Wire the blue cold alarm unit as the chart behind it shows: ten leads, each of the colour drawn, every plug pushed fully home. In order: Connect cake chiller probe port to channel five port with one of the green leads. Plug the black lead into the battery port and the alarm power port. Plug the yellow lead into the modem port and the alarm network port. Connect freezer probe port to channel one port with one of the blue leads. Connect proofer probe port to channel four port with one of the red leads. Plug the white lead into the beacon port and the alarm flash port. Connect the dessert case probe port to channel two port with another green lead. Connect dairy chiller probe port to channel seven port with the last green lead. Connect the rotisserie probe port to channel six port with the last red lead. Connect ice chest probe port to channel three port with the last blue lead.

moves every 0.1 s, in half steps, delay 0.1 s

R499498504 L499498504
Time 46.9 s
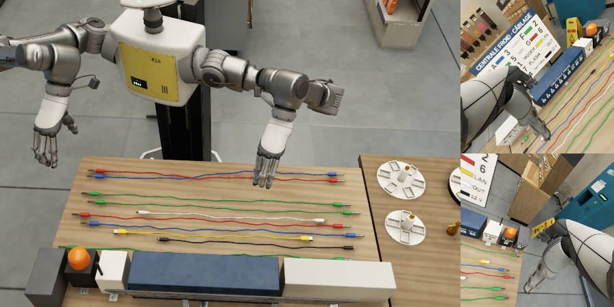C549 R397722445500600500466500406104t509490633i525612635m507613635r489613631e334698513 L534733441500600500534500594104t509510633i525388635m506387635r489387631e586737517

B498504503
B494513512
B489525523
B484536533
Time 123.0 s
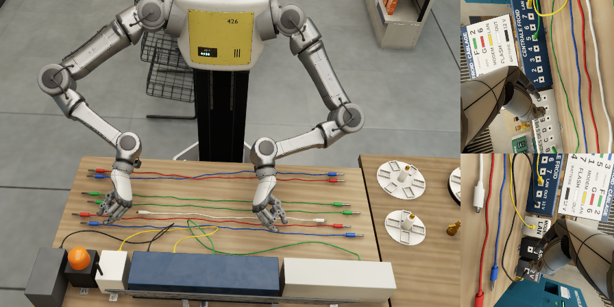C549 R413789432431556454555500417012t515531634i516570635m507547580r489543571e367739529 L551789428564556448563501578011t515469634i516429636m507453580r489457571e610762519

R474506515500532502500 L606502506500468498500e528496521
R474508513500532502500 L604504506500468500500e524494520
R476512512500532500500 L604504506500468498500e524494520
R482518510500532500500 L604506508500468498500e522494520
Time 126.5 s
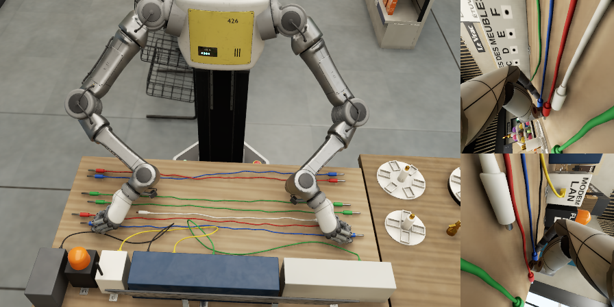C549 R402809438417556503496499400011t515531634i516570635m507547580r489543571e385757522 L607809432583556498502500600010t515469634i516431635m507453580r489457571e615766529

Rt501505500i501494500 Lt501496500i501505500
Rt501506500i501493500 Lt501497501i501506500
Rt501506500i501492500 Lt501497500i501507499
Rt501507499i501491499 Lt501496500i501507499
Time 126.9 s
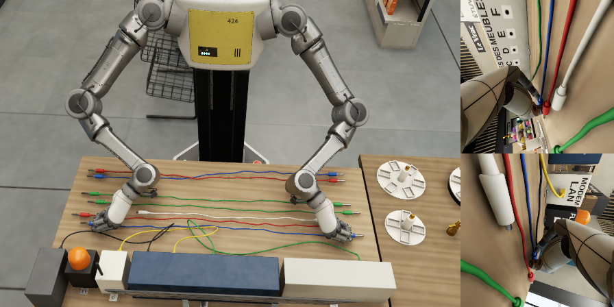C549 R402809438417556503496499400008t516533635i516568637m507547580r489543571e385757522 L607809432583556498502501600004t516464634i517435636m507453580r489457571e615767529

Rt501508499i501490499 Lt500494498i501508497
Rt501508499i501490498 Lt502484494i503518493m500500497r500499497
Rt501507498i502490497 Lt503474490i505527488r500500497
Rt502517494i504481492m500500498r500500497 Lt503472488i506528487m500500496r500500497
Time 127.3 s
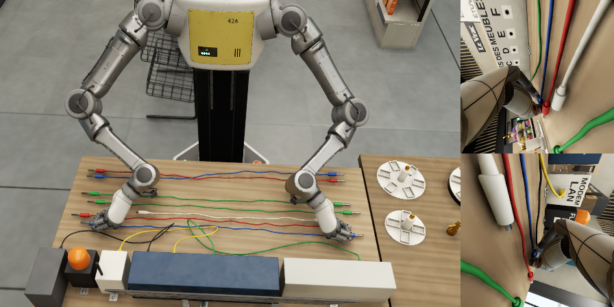C549 R402809438417556503496499400003t516536635i517563637m507547580r489543571e385757522 L607809432583556498502501600001t516463634i517438636m507453580r489457571e615767529

Rt503528489i505471487m500500496 Lt503473489m500500497r500500497
R498502504t503529487i506468484r500500497 Lt503473489m500500497r500500497
R500492504t503528488m500500497r500500497 L500502502t503473489m500500497r500500497
R500474504t503528488m500500497r500500497e492484492 L500498502500502500500t503473489m500500497r500499497
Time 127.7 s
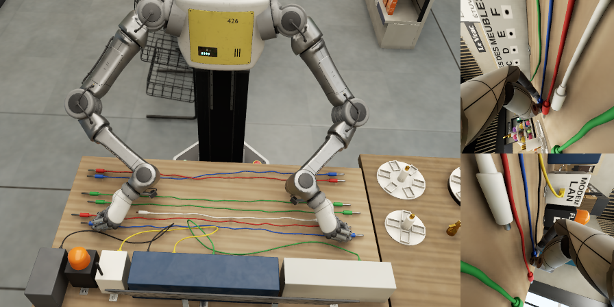C549 R402809438417556502496499400000t517539634i518562637m507547576r489543568e385757522 L607809432583556498502501600000t517462634i517438636m507453575r489456566e615767529

R500442502500494500500t503525490i505472487m500500497r500500497e476468494 L500490504500508500500t503473489m500500497r500499497
R510422506500484500500t502518494i503480492m500500497r500501497e468460501 L500482506500516500500t503473488m500500497r500499497
R542428515500476500500t502515495i503482494m500500497r500501497e480470498 L500474508500524500500t502480492i504521491m500500497r500499497
R576446522500472500500t502518494i504479492m500500497r500501497e498484492 L500474508500530500500t500488496i502513495m500500497
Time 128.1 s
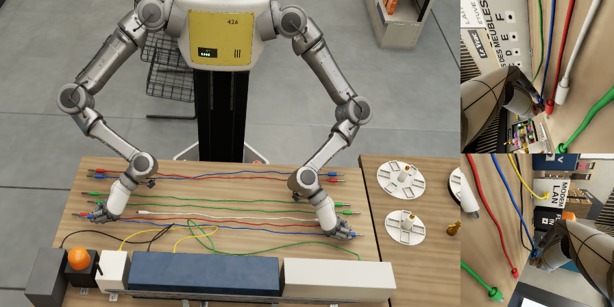C549 R404797438417556496505499400001t516537635i517561636m507548572r489544564e380751522 L607807432582556491510500599000t517462634i517438636m507452571r489455562e619765531

R597464526502470500500t502521492i504476490m500500497e514498486 L502476506500532500500t501487496i503515495m500499497r500499499
R605478524502468500500t503524491i504473488m500501497r500501498e524506482 L504476504500532500500t501483494i503518493r500499499
R606488520500468500500t503527489i502471486e530510477 L502476506500532500500t502480493i504520492
R606490516498470500500t504530488i503469485r500502499e535510473 L502474506500532502500t502477491i503523490
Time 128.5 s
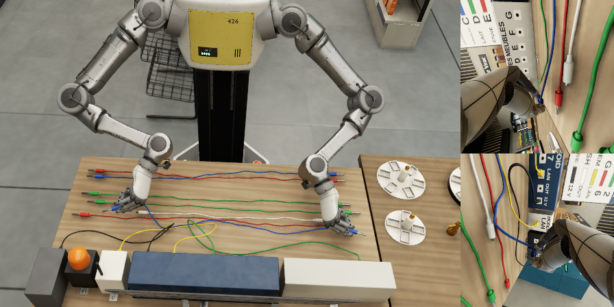C549 R426790442421556476528500404001t516537634i519561637m507548569r489545561e381750520 L607802432578555472534500594001t516462634i518438636m507451568r489454560e629758537

R606492514500470500500t504530487 L502474506500532502500t503475490i503525488
R606492512500468500500t503526490i505472488 L502474504500532500500t503473488i500528486
R606496510500468500500t503518494i504481493m500500499 L498474502500532500500t503473489e532456517
R604498508500468500500t503520493i504478491 L496476498500532500500t503473489e528456513
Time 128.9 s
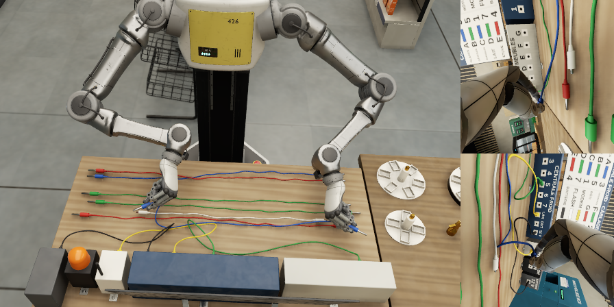C549 R447788444427556460548500412001t516537635i517561636m507549568r489547560e389752515 L607797432570556456553500585001t517462634i518439636m507451568r489454560e638750543

R604498504500468498500t503518494i502481492 L492478494500532500500t503473489e522462512
R604498504500468498500t503520493i500478491 L492480492498532500500t504473489e518468510
R604498502500468500500t504523491i502475489e547496469 L490482490498532502500t504473489
R602498500500468500500t504526490i504473488e549494471 L490484488500532502500t504473489
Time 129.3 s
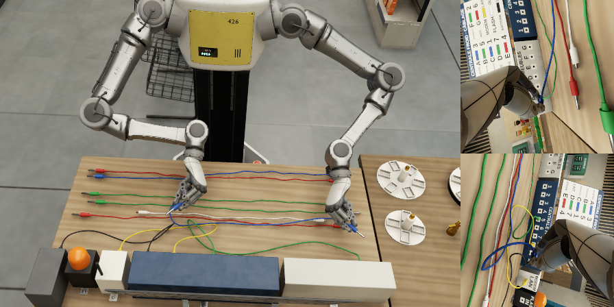C549 R474788444440555442569500428001t516537635i517561636m507548567r489547560e399754508 L605793430556555439574500568001t517462634i519439636m507451568r489454560e643741546

R602498498500468498500t505529488i506470486e549492473 L490486488500532500500t504473489
R602498496502468498500t505530487i506469485 L488488486500532500500t504473489i504527487
R602498492502466498500t505530487 L488490484500532500500t504472488
R600498486500466498500t505529487e549486475 L490492484500532500500t504472488
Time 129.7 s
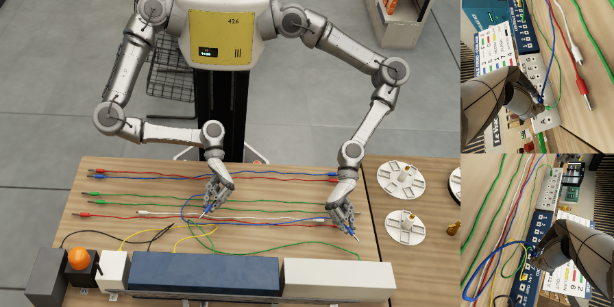C549 R498788442455556430585501447001t516538634i517561636m507548567r489547560e411752502 L602790426540556427588500548001t517462634i517439636m507451568r489454560e645736546

R598498480500468498500t505529488e551482475 L492494484500532500500t504472488
R597498472500468498500e553480475 L492498482500532500500t504473488
R593498460500466498500e552476477 L496504482500532500500t504473488
R585498450500466498500e550474479 L498508482500532502500t504473488
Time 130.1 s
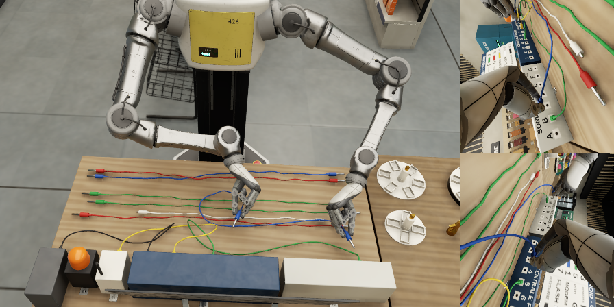C549 R521788436473555421595501468001t516538634i517561636m507548567r489547560e423749497 L599790422521555419597500525001t517462634i517439636m507451568r489454560e645734544

R573502444500468498500e546476481 L500508484500532500500t504476490i505524489
R561506445500468498500 L500508486500530500500t503484495i503516494
R539512449502474498500 L500508490500524500500t502487496i502514495
R517518458502484498500 L500504494500516500500t502488496i502513495
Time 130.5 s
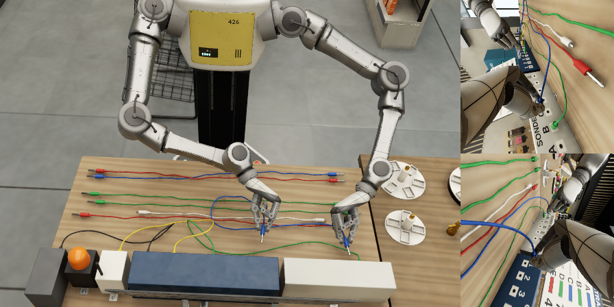C549 R538789424492555417600501491001t516538634i517561636m507548567r489547560e433744492 L599793418502555417600500502001t516462634i517438636m507451568r489454560e643734539

R503516470500492498500 L498502498t502487496
R496512482 L498500500
R496506492t504526490i505472488
Rt503518494i503480492 L498498502
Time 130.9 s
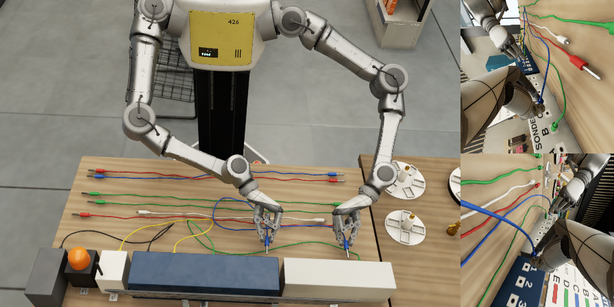C549 R539793418497556417600500497001t516538634i517561637m507548567r489547560e437744492 L599794417498555417600500497002t516463634i517438635m507451568r489454560e641735536

Rt503514496i502484494
Ri503484494
Rt504515495
Rt504516495
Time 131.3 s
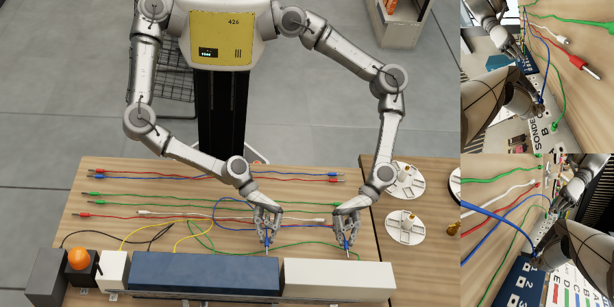C549 R539793418497556417600500497002t516536635i517561636m507548567r489547560e437745493 L599794417498556417600500498002t516463634i517438635m507451568r489454560e641735536

hold
L496496502500502500500
hold
hold
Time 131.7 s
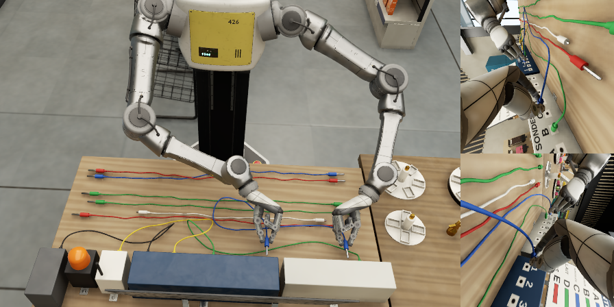C549 R539793418497556417600500497002t516537635i518561636m507548567r489547560e437745493 L599794417497556417600500497002t516463634i517438635m507451568r489454560e641735536

hold
R496512498 L498510496
R496524492 L498522490
R496526486 L498524486
R496520484 L498518486
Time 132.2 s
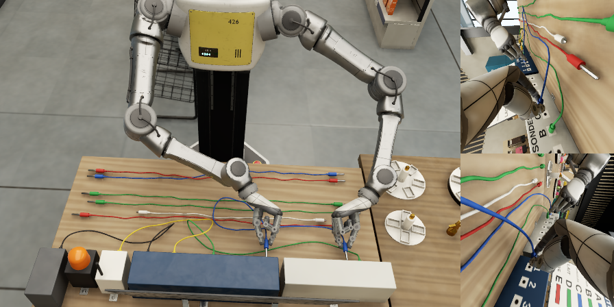C549 R539796417497556417600500497002t516537635i518561636m507548567r489547560e438747494 L599796415497556417600500497002t516463634i517438635m507451568r489454560e639737534

R498510486 L498508486
R498502490 L496500488
R498498490 L498498490
R498498490 L498498490
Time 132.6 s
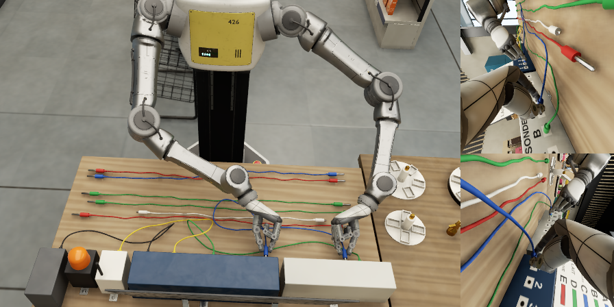C549 R539799414497556417600500497002t516537635i518561636m507548567r489547560e440749494 L598799412497556417600500496002t516463634i517438635m507451568r489454560e637740531

R498498490 L498496490
R498496490t504516495 L498496492
Rt504516495 L498496496
Rt504516495
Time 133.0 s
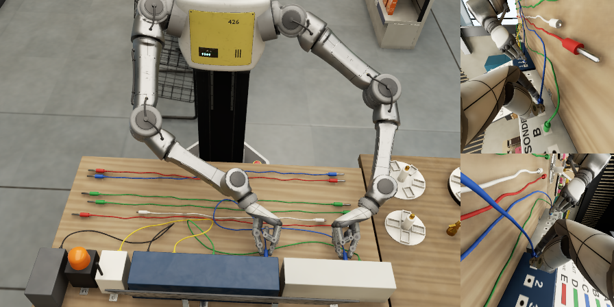C549 R539799411497556417600500497002t516537635i518561636m507548567r489547560e442749494 L598799409497556417600500497002t516463634i517438635m507451568r489454560e635740529

Rt505516495
Rt505516495
R498498500t505517495i502483494 L498498502t502485495i502514495
R498500494t505519494i503482493 L500500496t502484495i503516495
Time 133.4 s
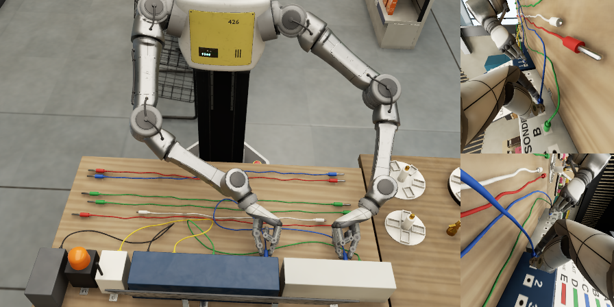C549 R539799410497556417600500497002t516537635i518561636m507548567r489547560e442748494 L599799409497556417600500497002t516463634i517438635m507451568r489454560e635740529

R498500490t505519494 L500500488t502484495
R496500484t505520493i503479492 L498500484t502484495i503516494
R496500480t505524491i503476490m500500501 L498500482t502481493i503520492
R498500480t506527489i505473488 L498502480t503477491i503523489
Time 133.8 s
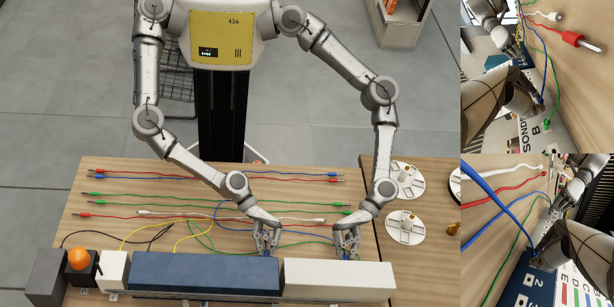C549 R539800409497556417600500497001t516537635i517561636m507548567r489547560e443749494 L599800407497556417600500497001t516462634i518438636m507451568r489454560e633741527

R496500478t506531487i506470486 L498500480t504474489i504526488
R495502474t507534485i507467484 L498502476t504471487i503529485
R495502470t505536483i507463480 L495502472t504470486i502533482
R495502470t505536483 L497500468t504468485i506534481
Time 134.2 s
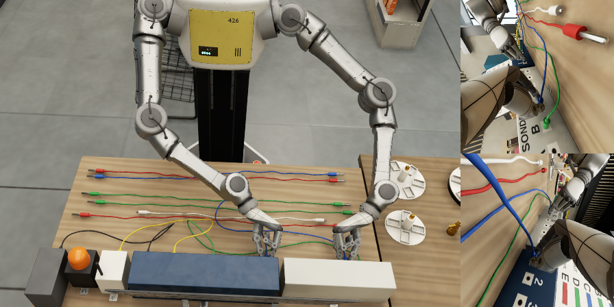C549 R539799406497556417600500497001t516537635i517560636m507548568r489547560e446748494 L599800405497556417600500496000t517461633i518438636m507451568r489454560e631741524

R493502474t504536483 L497500474t504467485i507533483
R494502476t504537483 L498500480t504467485i507533483
Rt504537483 Lt504467485
Rt505537483 Lt504467485
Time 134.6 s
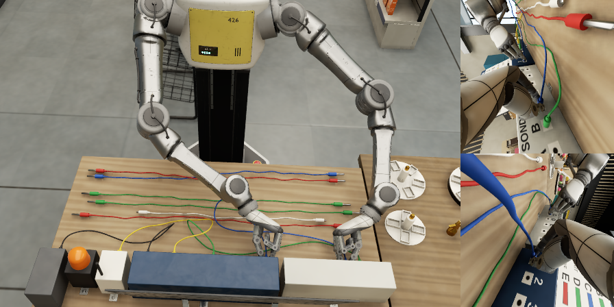C549 R539799405497556417600500497001t516536635i518559636m507549568r489547560e447748494 L599800403497556417600500496000t517462634i517439635m507451568r489454560e628742521

Rt505537483 Lt504467485
Rt505537483 Lt504467485
Rt505537483 Lt504467485
Rt505537483 Lt504467485
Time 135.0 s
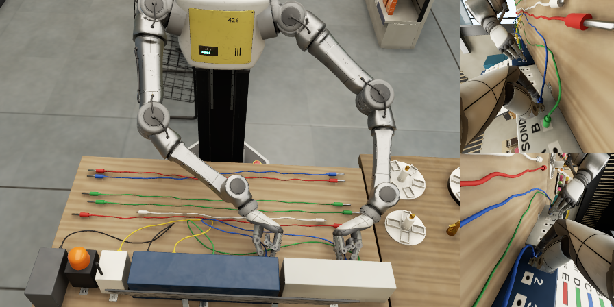C549 R539799405497556417600500497001t516536635i518559636m507549568r489547560e448748494 L599800403497556417600500496000t517462634i517439635m507451568r489454560e628742521

Rt505537483 Lt504467485
Rt505537483 Lt504467485
R494504482t505537483 L498502486t504467485
R494504496t505537483 L498502496t504467485
R494502502t502520493i503481492 L498502502t501483494i503518493
